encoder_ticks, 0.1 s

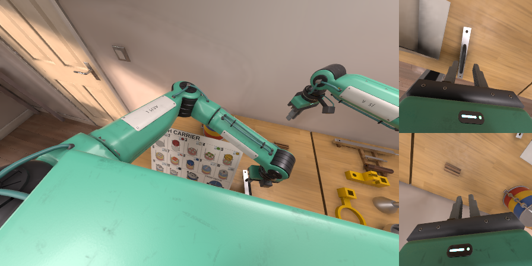R joints 84 51 -91 94 -94 85 12, 622 -307 251, 0 0 -100, -53 85 0, 16. L joints 75 -11 -106 98 73 -80 121, 322 -189 131, 0 1 -100, 14 -99 -1, 36. Torso joints 842. Base. Camera 124 14 739, 52 13 -84, 25 -97 0
3006,2624,1018,3122,978,3016,2181,16,2900,1920,838,3166,2880,1142,3430,36,842,0,0,2048

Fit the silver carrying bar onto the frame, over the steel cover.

3006,2624,1018,3121,978,3016,2181,16,2876,1914,815,3172,2855,1150,3457,36,842,0,0,2048
